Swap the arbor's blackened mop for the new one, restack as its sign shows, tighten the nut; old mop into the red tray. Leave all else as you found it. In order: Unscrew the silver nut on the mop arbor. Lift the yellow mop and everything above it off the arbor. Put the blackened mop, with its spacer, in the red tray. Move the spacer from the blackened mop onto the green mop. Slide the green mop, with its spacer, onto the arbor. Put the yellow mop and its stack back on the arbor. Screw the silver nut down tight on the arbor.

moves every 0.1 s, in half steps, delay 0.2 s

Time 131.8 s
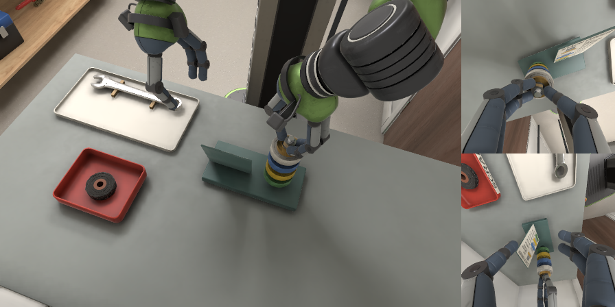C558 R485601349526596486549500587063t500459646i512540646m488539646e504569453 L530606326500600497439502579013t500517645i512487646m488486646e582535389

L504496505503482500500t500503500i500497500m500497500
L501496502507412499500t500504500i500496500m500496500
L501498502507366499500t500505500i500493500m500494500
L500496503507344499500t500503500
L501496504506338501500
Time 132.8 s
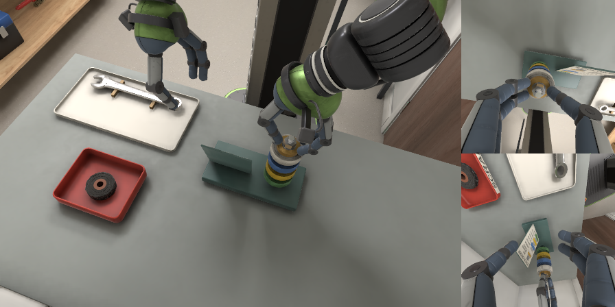C558 R485601349526596486549500587063t500459646i512540646m488539646e504569453 L531606326502600500400502504026t500522645i512479646m488479647e589550403

L497496500497384505500t500499500m500501500
L497496500497434503500t500494498i500504499m500503499
L500498503498510501500t500488496i500509497m500508497
L501500504500578500500t500485494i500511496m500511496
L501500504500628500500t500489496i500508497m500509497
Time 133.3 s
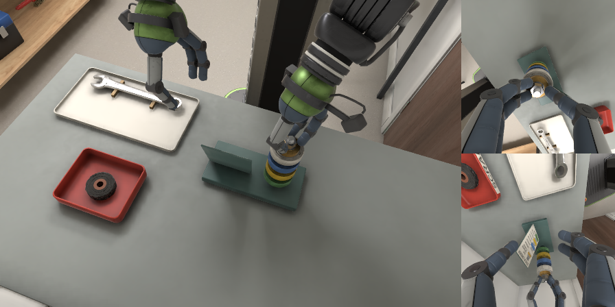C558 R485601349526596486549500587063t500459646i512540646m488539646e504569453 L531606326500600500428500431015t500517645i512485646m488484646e590555411

L501498504501652502500t500490496i500506498
L501498507500662503500t500491497i500504499m500507498
L502498506501666504500i500503499m500506498
L502498506501668504500t500492497
L503498507501668504500i500502499
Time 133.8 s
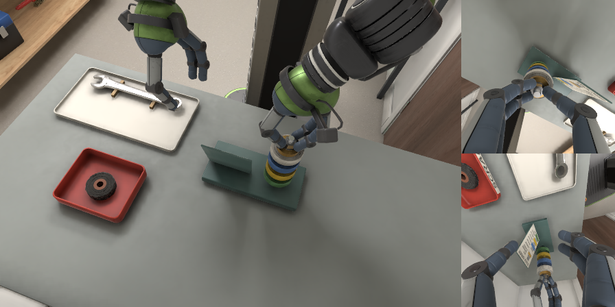C558 R485601349526596486549500587063t500459646i512540646m488539646e504569453 L530606326502600499400502508011t500515644i512488645m488486646e588547400

L505496506498668504500t500493497m500505498
L506496508495662504500t500495498i500501500m500504499
L506496508497628503500t500498500m500501500
Lt500500501i500499500m500499500
L505496506504498499500t500501500i500498500m500497500
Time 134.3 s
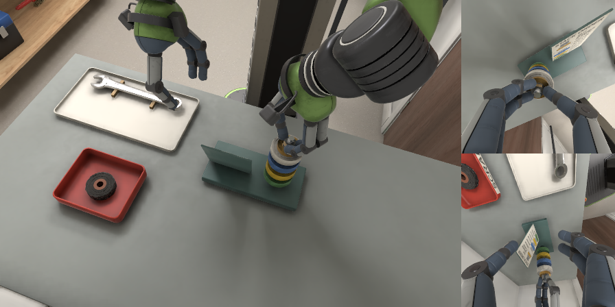C558 R485601349526596486549500587063t500459646i512540646m488539646e504569453 L530606326499600496452503588012t500516644i512489645m488487646e580532387

L504498505507426499500t500503500i500496500m500496500
L504498502509374498500t500504499i500495500m500496500
L503498503507348499500
L501496504506338501500m500498500
L499496506503336503500t500501500i500496500m500498500
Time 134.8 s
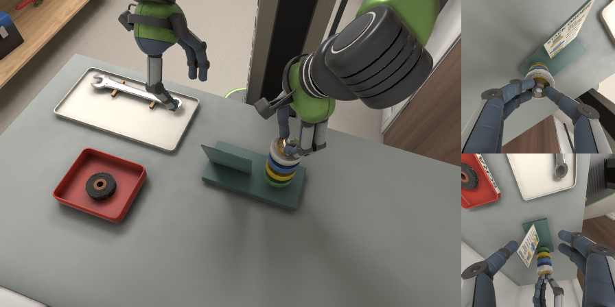C558 R485601349526596486549500587063t500459646i512540646m488539646e504569453 L531606326500600497452502588019t500519645i512485645m488483646e580531387

L499496506501334504500t500501501i500497501
L498496504501334504500t500499501i500502501m500503500
L500496503498336504500t500497501i500503501m500504501
L498496501498344504500t500496501i500504501
L497496500497376505500t500496500i500503500m500503500
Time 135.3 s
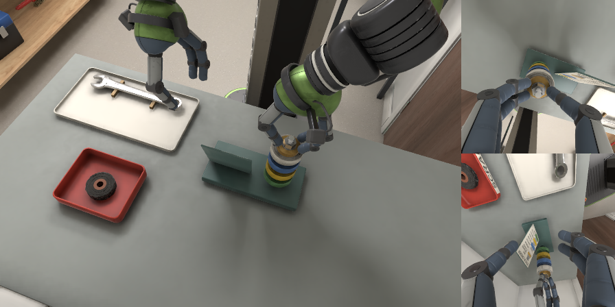C558 R485601349526596486549500587063t500459646i512540646m488539646e504569453 L531606326502600500400502497024t500522645i512481646m488481646e589550402

L497496500497420505500t500498499i500501499m500501499
L498498501498496501500t500494497i500504498m500504498
L501500504500566500500t500490496i500508497m500508497
L501498504500620500500t500489496i500509497m500510497
L501498504500648500500t500487495i500511497m500511497
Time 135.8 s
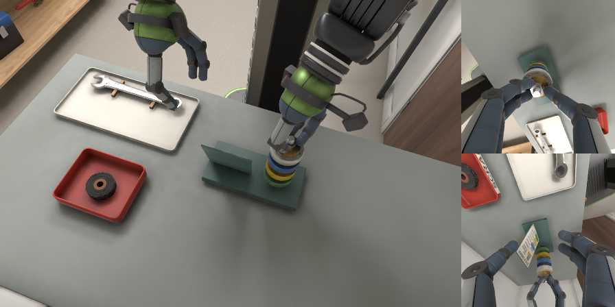C558 R485601349526596486549500587063t500459646i512540646m488539646e504569453 L530606326500600500427500431015t500517645i512485646m488485646e590555411

L501498504500662503500i500509497m500509497
L501498504501666504500i500507497m500508497
L502498506501668504500t500489496i500506498m500507498
L502496506501668504500t500490497i500505498
L505496506500668503500m500506498
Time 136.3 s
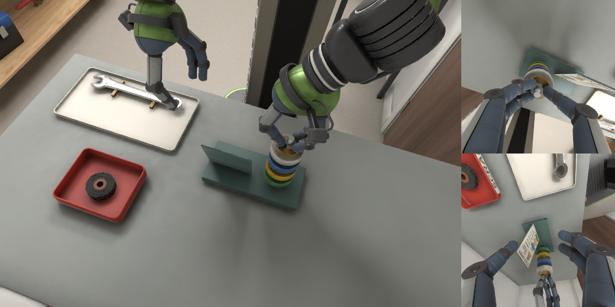C558 R485601349526596486549500587063t500459646i512540646m488539646e504569453 L530606326502600499401502515011t500516644i512489645m488487646e588548400

L505496506497664503500t500492497i500504498m500505498
L506496508495634504500t500496499i500502500m500502500
L506496508497590503500t500500499i500499500m500499500
L505496506502514499500t500501500i500498500m500498500
L503496503506438498500t500503500i500497500m500497500
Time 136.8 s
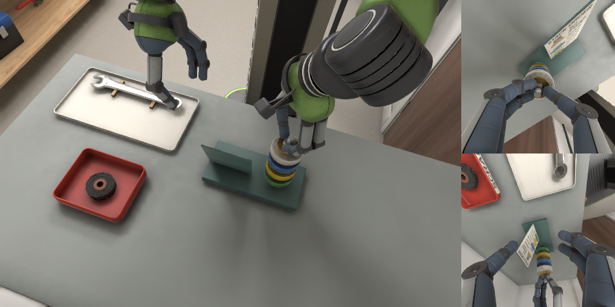C558 R485601349526596486549500587063t500459646i512540646m488539646e504569453 L530606326498600496473504596012t500517645i512488646m488487646e578526384

L503498503509382498500t500503500i500496500m500496500
L503496503507352499500t500503500
L501496504506340501500i500497500m500497500
L501496504504336502500i500496500m500496500
L499496506503334503500i500496500
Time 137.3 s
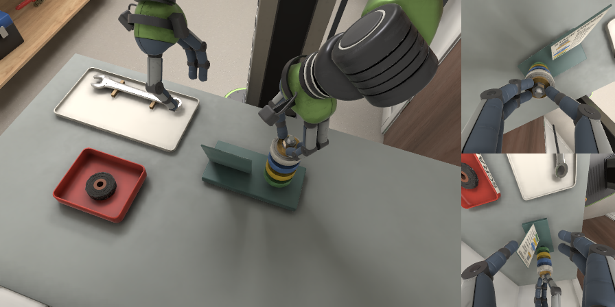C558 R485601349526596486549500587063t500459646i512540646m488539646e504569453 L531606326500600498438502579020t500521645i512484646m488483646e582535389

L501498504501334504500t500499501i500501501m500502501
L500496503498336504500t500497501i500503501
L498496501498340504500m500505500
L498496501497368505500t500495500i500504500m500504500
L497496500495406504500t500497499i500502499m500504499
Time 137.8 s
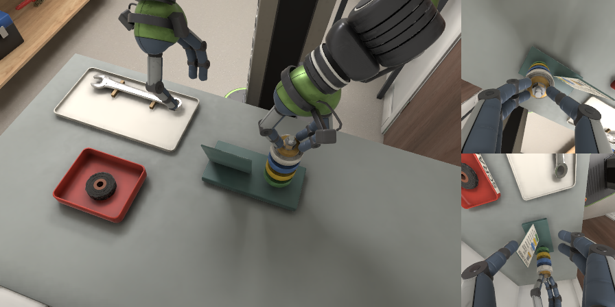C558 R485601349526596486549500587063t500459646i512540646m488539646e504569453 L531606326502600501402502480022t500521645i512482647m488482647e590552405

L498498501497446503500t500494497i500505498m500505498
L500498500t500494497m500505498
L501498502t500493498i500506499m500507498
Li500506499m500507498
Lt500493498i500506498m500508497
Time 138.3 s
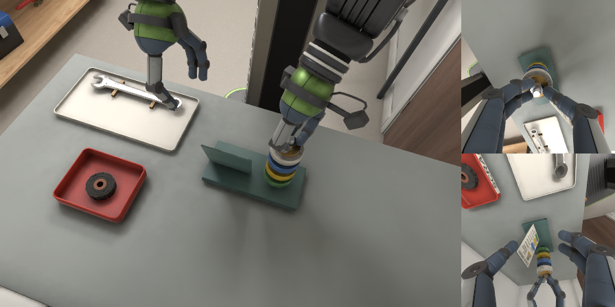C558 R485601349526596486549500587063t500459646i512540646m488539646e504569453 L530606326500600500432500426013t500516644i512486646m488486646e590555411

Lt500492498i500507498m500509497
L501498502500502500500t500493498i500506498
L501500504500534500500t500494498i500505498m500508497
L501500504500580500500t500496498i500504498m500506498
L501500504500622500500t500497499i500503499m500505499
L501500504500648500500m500504499
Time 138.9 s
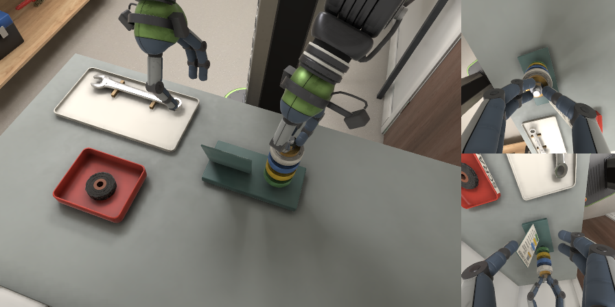C558 R485601349526596486549500587063t500459646i512540646m488539646e504569453 L530606326500600500431500428011t500515645i512487646m488486646e590555411

L501500504501660502500
L501500504500664503500t500495499
L501498504501666504500m500501499
L501498504501666504500
L504496505500668503500t500497499
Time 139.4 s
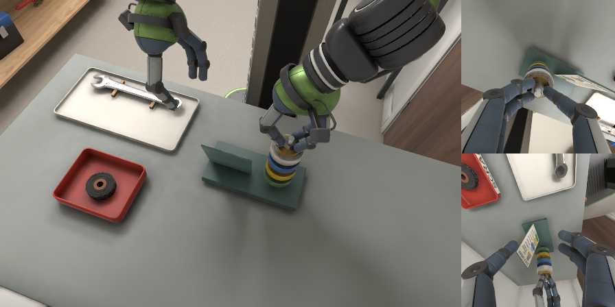C558 R485601349526596486549500587063t500459646i512540646m488539646e504569453 L531606326502600499401502511011t500516645i512487646m488488646e588548401

L504496505494666502500t500498499i500503499
L505496506494642502500t500499500i500501500m500501500
L505496506496602501500t500499500i500499500m500501500
L505496506502530499500t500501500i500497501m500500499
L505498506506452498500t500502499i500495500m500498499
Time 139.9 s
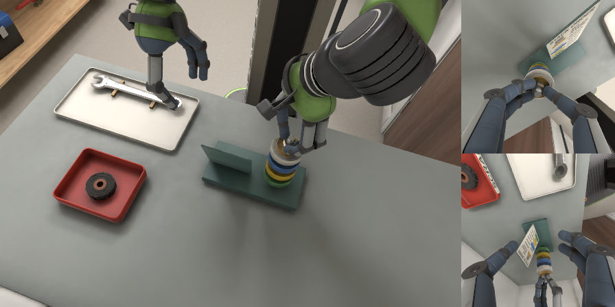C558 R485601349526596486549500587063t500459646i512540646m488539646e504569453 L530606326497600495471504595013t500517645i512488646m488486646e578527384

L505498503509390498500t500503499i500495500m500497499
L503498503507354499500t500505500i500493500m500494500
L501496504506340501500
L498496504504336502500t500502501m500496501
L499496506503334503500m500498501
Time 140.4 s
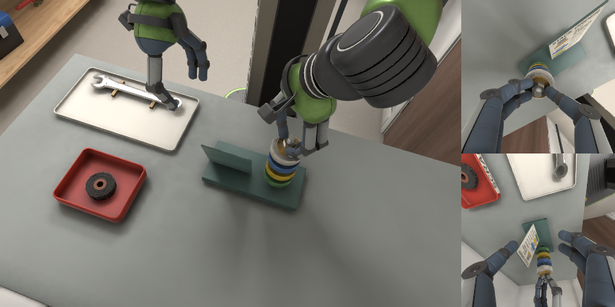C558 R485601349526596486549500587063t500459646i512540646m488539646e504569453 L531606326500600498442502581020t500520644i512483646m488483645e582534388

L500496503501334504500i500501500
L500496503500336503500t500496500i500505500m500504500
L501496502498338504500t500495500m500505500
L498496501498362504500i500505500m500505500
L497496500495400504500t500498500i500505500m500505500
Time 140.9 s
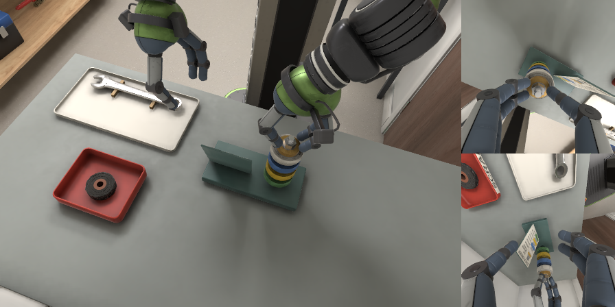C558 R485601349526596486549500587063t500459646i512540646m488539646e504569453 L531606326502600501404502473022t500520645i512481646m488481647e590553407

L497498500497440503500t500501500i500505500m500505500
Lt500501500i500505500m500505500
L501498502t500496499i500502499m500503499
Lt500487495i500507496m500509496
Lt500480491i500513494m500514493
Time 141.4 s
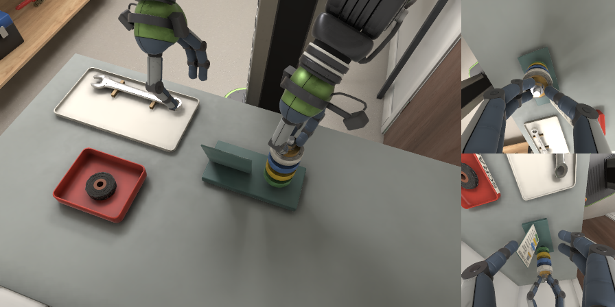C558 R485601349526596486549500587063t500459646i512540646m488539646e504569453 L531606326500600500432500427016t500519646i512487647m488485647e590555411

Lt500481491i500514494m500516493
Lm500517493
hold
L500498503498504501500
L500498503498528501500
L500500503500556500500
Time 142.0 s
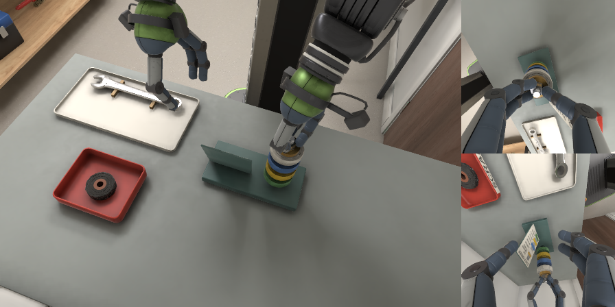C558 R485601349526596486549500587063t500459646i512540646m488539646e504569453 L531606326500600500433500426009t500514644i512489645m488486647e590555411

L500500503500580500500
L501498502500498500500
Lt500485494i500517493
hold
Lt500488495i500514494m500515493
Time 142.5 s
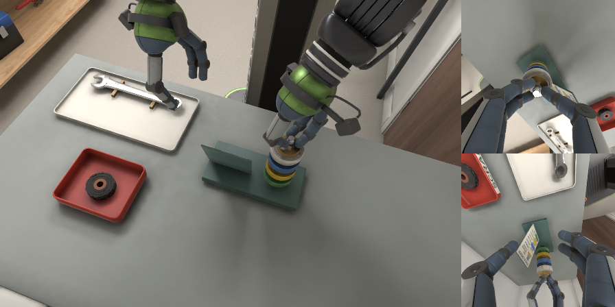C558 R485601349526596486549500587063t500459646i512540646m488539646e504569453 L530606326501600500416500446009t500513643i512487646m488487646e590554409

hold
L502506499500498500500
L503510500500524500500
L501514502500560500500
L501516502500590500500
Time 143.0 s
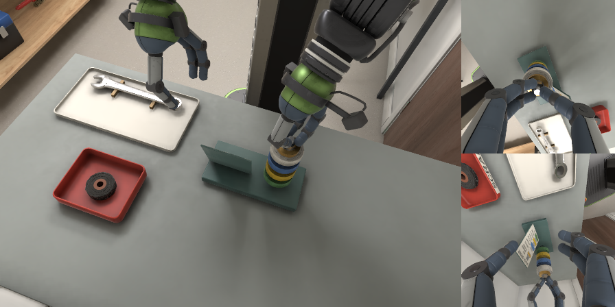C558 R486601349526596486549500587063t500459646i512540646m488539646e504569453 L530605326500600500425500434003t500510642i512490645m488490645e590555410

L503516503502610499500
L501516504500618500500
L502516506503620500500
L502516506501622502500
L504516505503620500500m500511495
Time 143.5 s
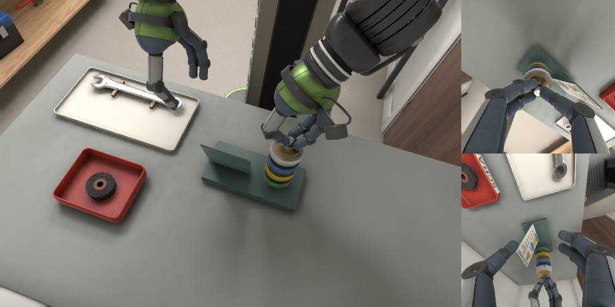C558 R486600349526596486549500587063t500459646i512540646m488539646e504569453 L530605326501600499402501480003t500510642i512490645m488490645e589551404

L504516505501596502500t500492497i500511495m500507497
L505516503503562500500t500503502i500502498m500497500
Lt500514504i500493500m500487502
Lt500516505i500491501m500484503
Lt500517505i500491501m500482503
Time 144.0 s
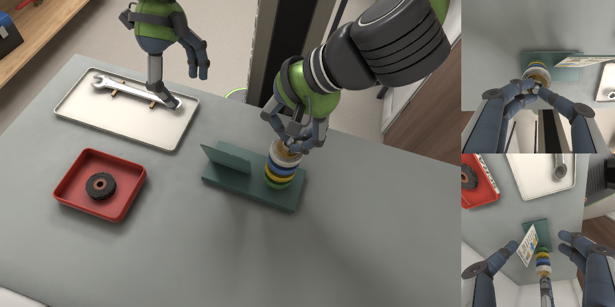C558 R485601349526596486549500587063t500459646i512540646m488539646e504569453 L530605326500600499412500548002t500508640i512486646m488492644e586542394

L503504503i500493501
L504504505500500500500t500502501i500492502m500490502
Lt500499500i500493502m500492502
Li500494502
Li500494502m500501500
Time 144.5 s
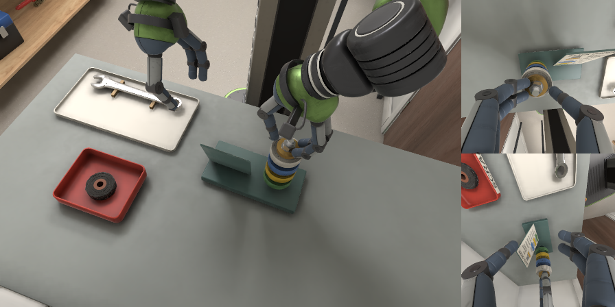C558 R485601349526596486549500587063t500459646i512540646m488539646e504569453 L530607326500600500415500553031t500526646i512478645m488478646e585541393

Lm500504499
hold
Li500493503m500503500
hold
Lt500501499i500491502m500499500
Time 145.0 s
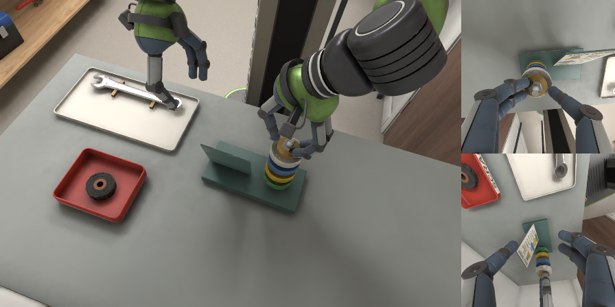C558 R485601349526596486549500587063t500459646i512540646m488539646e504569453 L530607326500600500415500553031t500525646i512478646m488476646e585541393

L507492502t500508500i500482502m500492500
L509472498i500481502
L526446513t500507500i500489500
L547426536i500502499m500497500
L560426555i500506499
L559434558
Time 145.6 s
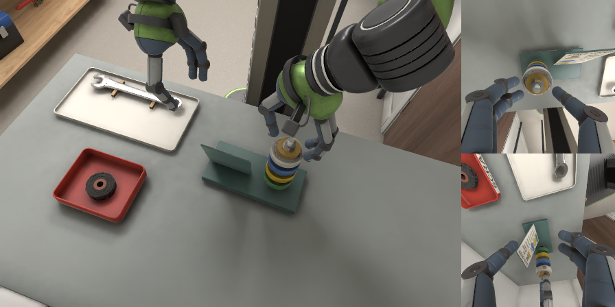C558 R485601349526596486549500587063t500459646i512540646m488539646e504569453 L531603326500600500415500553050t500532646i512461648m488469647e586542394

L546454545i500503499
hold
hold
hold
hold
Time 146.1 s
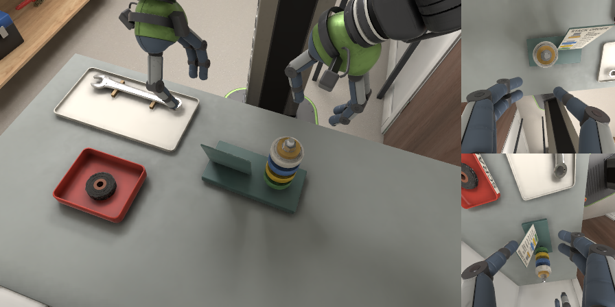C558 R486600349526596486549500587063t500459646i512540646m488539646e504569453 L540592335500600500415500553048t500533646i512468646m488468647e592551402

L503498503
hold
hold
hold
hold
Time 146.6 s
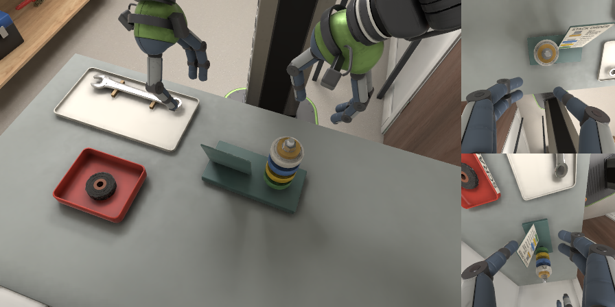C558 R485601349526596486549500587063t500459646i512540646m488539646e504569453 L541592335500600500415500553048t500533646i512468646m488468647e592551402

hold
hold
hold
hold
hold
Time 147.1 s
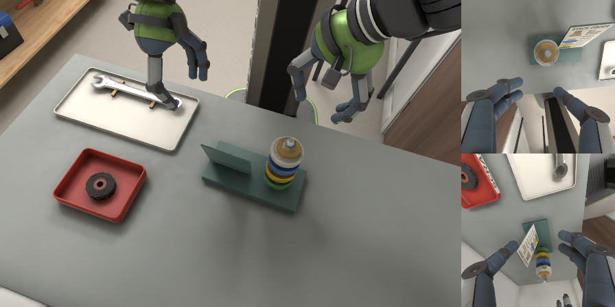C558 R485601349526596486549500587063t500459646i512540646m488539646e504569453 L541592335500600500415500553048t500533646i512468646m488468647e592551402

hold
hold
hold
hold
hold
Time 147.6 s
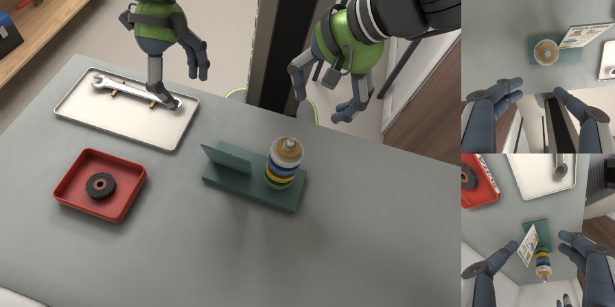C558 R485601349526596486549500587063t500459646i512540646m488539646e504569453 L541592335500600500415500553048t500533646i512468646m488468647e593551402

done
